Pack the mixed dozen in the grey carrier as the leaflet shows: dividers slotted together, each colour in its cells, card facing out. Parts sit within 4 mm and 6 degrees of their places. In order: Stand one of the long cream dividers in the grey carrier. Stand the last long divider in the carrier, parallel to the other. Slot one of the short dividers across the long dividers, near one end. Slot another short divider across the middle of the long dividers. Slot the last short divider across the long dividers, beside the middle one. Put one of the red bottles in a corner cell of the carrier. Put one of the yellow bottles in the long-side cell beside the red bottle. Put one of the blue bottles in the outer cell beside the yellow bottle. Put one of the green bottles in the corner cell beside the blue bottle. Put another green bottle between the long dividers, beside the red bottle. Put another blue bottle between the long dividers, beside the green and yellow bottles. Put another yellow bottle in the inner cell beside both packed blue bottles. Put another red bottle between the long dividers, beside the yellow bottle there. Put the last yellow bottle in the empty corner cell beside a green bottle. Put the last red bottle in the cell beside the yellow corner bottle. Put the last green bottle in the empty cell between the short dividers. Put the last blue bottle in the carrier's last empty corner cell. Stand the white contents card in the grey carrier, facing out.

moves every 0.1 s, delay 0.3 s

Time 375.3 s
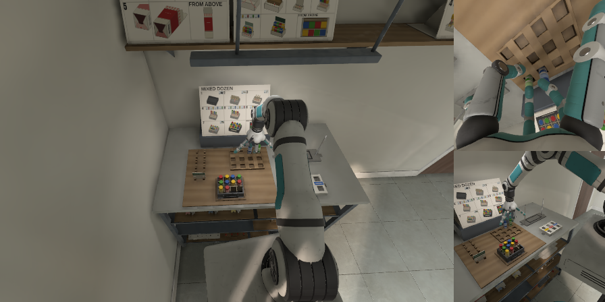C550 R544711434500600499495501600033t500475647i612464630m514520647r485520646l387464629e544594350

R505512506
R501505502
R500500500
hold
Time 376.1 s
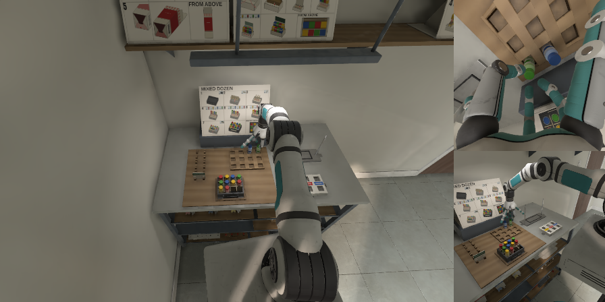C550 R551718445500600500495500600033t500475647i613463629m514520647r485520646l387464629e546610354

R500504499t500504500m498497500r502498500
R500501499i501500499m498497501
Rt500505500m497496500r502497500
Rt500505500m497496500r502497500l500501500
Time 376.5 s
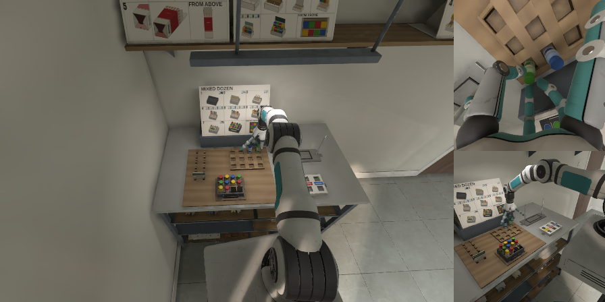C550 R551722445500600500495500600029t500478646i612464630m513518646r486519646l387463629e546612354

Rt500505500m497495499r502497500
Rt500505500m497495500r502497500
R500492498t500499500m500499500r502496501
R500483498t500503498m498498498r501499499
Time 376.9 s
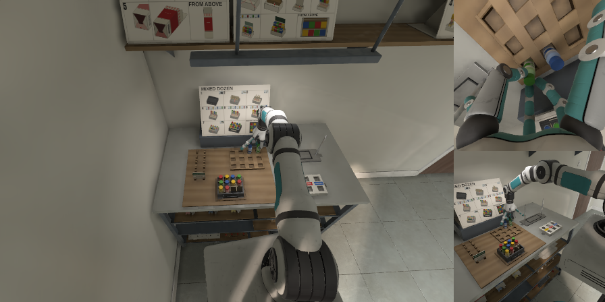C550 R551722445500600500495500600020t500484647i613464629m510515647r489516646l388463630e546613354

R498473495t500506496i497500502m496495496r502497497l502500502
R494467488t500509496i494501505r503497497l506502505
R488470477i494502505
R482479465t500507497i494502505m497495497l506502505
